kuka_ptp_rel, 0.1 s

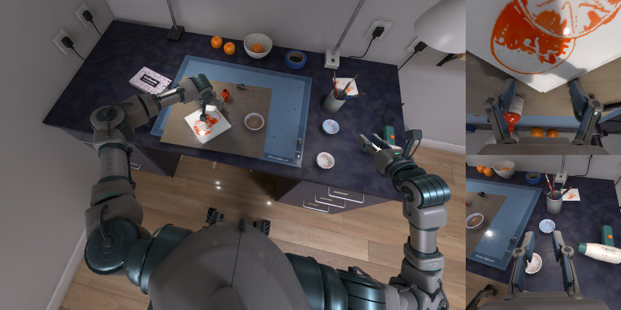R joints 7 53 20 135 -123 70 14, 490 -351 972, 83 23 -50, 27 -96 -1, 30. L joints 87 37 -95 79 71 -65 48, 653 234 765, 31 1 -95, -4 100 0, 84. Torso joints 265. Base. Head 12 67. Camera 116 11 1543, 37 8 -92, 21 -98 0

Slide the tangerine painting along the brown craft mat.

L: PTP_REL {A1 0.01, A2 0.94, A3 -0.04, A4 2.17, A5 -0.60, A6 -0.37, A7 1.29}
